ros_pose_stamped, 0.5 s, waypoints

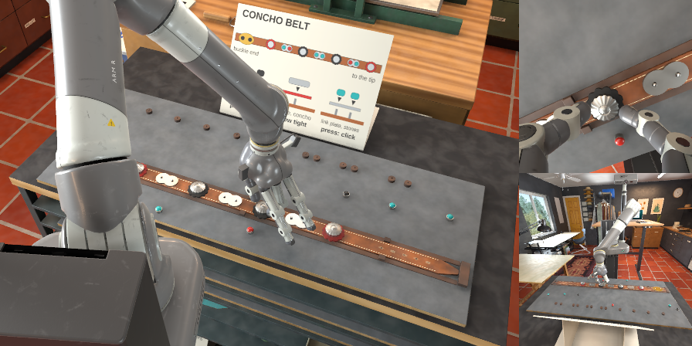R 424 -190 50, 0 0 -100, -72 -69 0, 33, tips 0 -30 176, 30 123 158, 0 27 178, -30 122 159. Base. Camera -344 -231 958, 69 5 -73, 7 -100 1
pose: {position: {x: 0.4241, y: -0.1895, z: 0.0498}, orientation: {x: 0.920, y: -0.392, z: -0.001, w: 0.001}}
gripper: {position: 0.0329}
thumb: {thumb_x: 0.0000, thumb_y: -0.0295, thumb_z: 0.1761}
index: {index_x: 0.0303, index_y: 0.1232, index_z: 0.1583}
middle: {middle_x: 0.0000, middle_y: 0.0267, middle_z: 0.1778}
ring: {ring_x: -0.0303, ring_y: 0.1222, ring_z: 0.1589}
base: {forward: 0.0000, left: 0.0000, turn_left: 0.000}

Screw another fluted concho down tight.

pose: {position: {x: 0.4260, y: -0.1900, z: 0.0501}, orientation: {x: 0.986, y: 0.167, z: 0.000, w: 0.002}}
gripper: {position: 0.0337}
thumb: {thumb_x: 0.0000, thumb_y: -0.0294, thumb_z: 0.1761}
index: {index_x: 0.0303, index_y: 0.1250, index_z: 0.1567}
middle: {middle_x: 0.0000, middle_y: 0.0271, middle_z: 0.1779}
ring: {ring_x: -0.0303, ring_y: 0.1243, ring_z: 0.1571}
